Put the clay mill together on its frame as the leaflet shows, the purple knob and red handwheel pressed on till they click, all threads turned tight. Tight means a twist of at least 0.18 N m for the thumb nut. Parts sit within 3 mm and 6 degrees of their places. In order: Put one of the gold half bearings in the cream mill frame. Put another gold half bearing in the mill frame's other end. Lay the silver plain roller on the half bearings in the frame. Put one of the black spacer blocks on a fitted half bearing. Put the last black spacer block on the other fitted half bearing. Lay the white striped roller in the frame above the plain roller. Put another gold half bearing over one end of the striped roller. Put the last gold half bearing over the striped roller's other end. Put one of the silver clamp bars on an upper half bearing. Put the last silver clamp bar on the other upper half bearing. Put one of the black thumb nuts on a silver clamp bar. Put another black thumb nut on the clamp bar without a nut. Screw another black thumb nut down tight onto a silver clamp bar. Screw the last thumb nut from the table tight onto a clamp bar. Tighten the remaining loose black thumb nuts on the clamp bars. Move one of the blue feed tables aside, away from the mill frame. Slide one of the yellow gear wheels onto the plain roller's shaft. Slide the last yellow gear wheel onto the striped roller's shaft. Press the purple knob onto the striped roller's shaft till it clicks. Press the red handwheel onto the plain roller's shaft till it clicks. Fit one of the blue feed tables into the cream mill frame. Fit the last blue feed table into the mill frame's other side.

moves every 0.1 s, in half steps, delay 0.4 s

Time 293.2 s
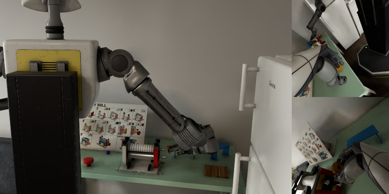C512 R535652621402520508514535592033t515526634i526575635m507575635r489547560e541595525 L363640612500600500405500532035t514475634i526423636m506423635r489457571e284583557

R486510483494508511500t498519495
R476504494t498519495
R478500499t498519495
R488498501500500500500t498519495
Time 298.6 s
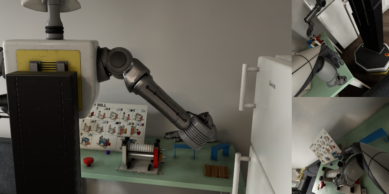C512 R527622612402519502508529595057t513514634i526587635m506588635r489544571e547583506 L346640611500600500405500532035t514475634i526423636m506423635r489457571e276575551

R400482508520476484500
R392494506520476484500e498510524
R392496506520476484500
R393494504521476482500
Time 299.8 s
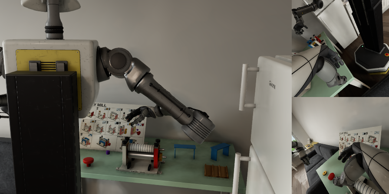C512 R481607614419553475469497595057t513514634i526587635m506588635r489544571e550583517 L345640611500600500405500532035t514475634i526423636m506423635r489457571e276574551

R498502499
hold
hold
R494498499503498499500
R455496499511490492500
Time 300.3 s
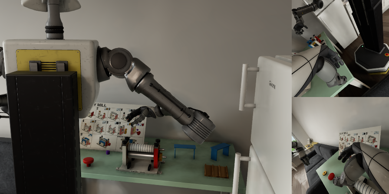C512 R481607614418553476470497595057t513514634i526587635m506588635r489544571e549584517 L345640611500600500405500532035t514475634i526423636m506423635r489457571e276574551

R416494500517480484500 L501500498498500499500
R394494502521476482500 L501500498
R389494504521476482500
R389494504521476482500e465540574
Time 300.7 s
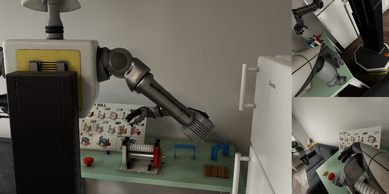C512 R480608614419553476469497595057t513514634i526587635m506588635r489544571e549584517 L345640611500600500405500532035t514475634i526423636m506423635r489457571e276574551

R390494502521476482500e456544578
R391494500521476482500e448544583
R393494501521478482500
R392494503521478482500
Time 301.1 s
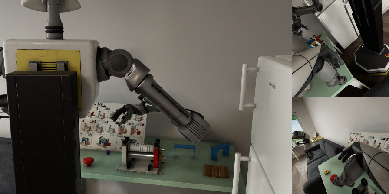C512 R460608615430566471453488588057t513514634i526587635m506588635r489544571e547589529 L346640611500600499405500532035t514475634i526423636m506423635r489457571e276575551

R392496503521476482500
R392496503523476483500
R393498501522476485500e412520587
R401510499520476484500e414516576
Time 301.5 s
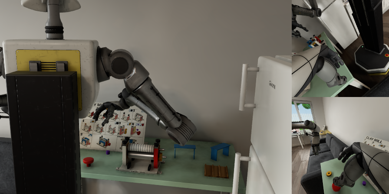C512 R434608616447580471435483574057t513514634i526587635m506588635r489544571e532599552 L346640611500600500405500532035t514475634i526423636m506423635r489457571e276575551

R412528498521478482500
R437556498520480484500
R460584499518480487500
R474598497517480486500
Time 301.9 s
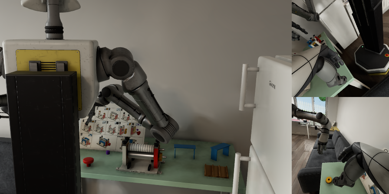C512 R414608617461589476422482560057t513514634i526587635m506588635r489544571e519603567 L346640611500600500405500532035t514475634i526423636m506423635r489457571e276575551

R481602497517482486500
R481602497516484488500
R481604497516482488500
R480602499516482488500
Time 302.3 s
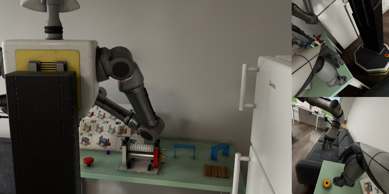C512 R400620617477596484411486544057t513514634i526587635m506588635r489544571e507605575 L345640611500600500405501532035t514475634i526423636m506423635r489457571e276575551

R482598499516484488500
R488582498514488491500
R495564497509492496500
R500546496
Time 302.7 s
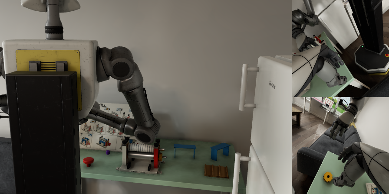C512 R395642617489599492405491529057t513514634i526587635m506588635r489544571e502607575 L346640611500600500405500532035t514475634i526423636m506423635r489457571e276575551

R502534496
R503518499
R503504499501500498500
hold
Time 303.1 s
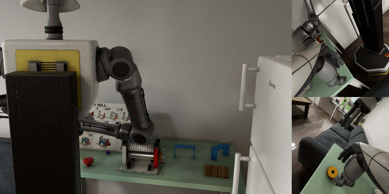C512 R392661618496600501402496518057t513514634i526587635m506588635r489544571e496609574 L345640611500600500405501532035t514475634i526423636m506423635r489457571e276575551

hold
hold
hold
R504498497 L504498497
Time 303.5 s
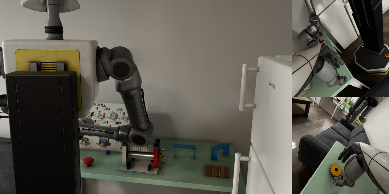C512 R392665618497600501402497518057t513514634i526587635m506588635r489544571e495609574 L346640611500600500405501532035t514475634i526423636m506423635r489457571e276575551

R505498498
L504498497
hold
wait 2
R502510496t501504500i500496500m500497500
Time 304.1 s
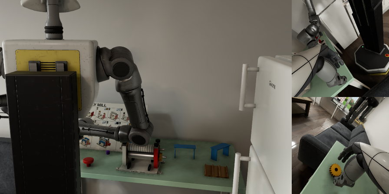C512 R392665618497600501402497519057t513514634i526587635m506588635r489544571e495609573 L346640611500600500405501532035t514475634i526423636m506423635r489457571e276575551

R502520496499500502500t501507500i500493500m500493500
R502522496t502510500i500490500m500490500
R501518498t502511500i500490500m500490500
R501510498t500499500i499500500m501500500
Rt500507499i499497500m500497499r500500499
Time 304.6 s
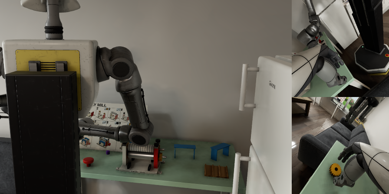C512 R392666618497600501402497519053t513516634i526585635m506586635r489544571e495609573 L346640611500600500405501532035t514475634i526423636m506423635r489457571e276575551

Rt501518496i499492498m500493497r500500497
Rt502528493i499486497m499487496
Rt502527492r500500497
Rt502528492i498487497m500489497r500500497
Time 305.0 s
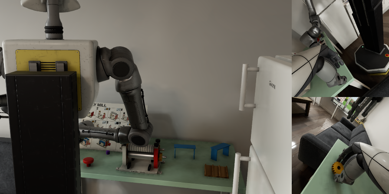C512 R392669618496600501402496519038t514523634i526577635m507577635r489544571e495610573 L346640610500600500405500532035t514475634i526423636m506423635r489457571e276575551

R502500496501502503500t502528492m500488497r500500497
R502480496t502527492r500500497
R504456497498502504500t502527492i498486496m500488496r500501497
R514428499494508508500t502527492r500501497
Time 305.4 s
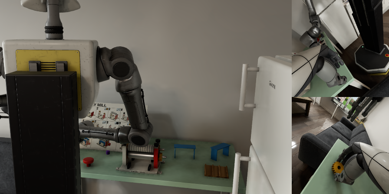C512 R392669618497600501402497519033t515526633i526575635m506574634r489544567e495610573 L346640611500600500405501532035t514475634i526423636m506423635r489457571e276575551

R523410499488514514500t502527492r500501497
R529400497486516517500t502527492r500501498e537492490
R530398498483518518500t502527492
R530396498482520517500t502527492r500502499
